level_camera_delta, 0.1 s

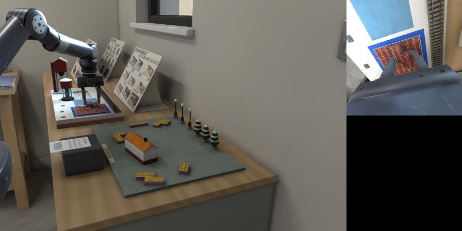R -367 383 1277, 1 100 -1, 91 0 41, 51. Base. Camera 452, 0 33 94, 100 -1 0

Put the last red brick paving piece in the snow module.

R500505500500500500494 B500500500
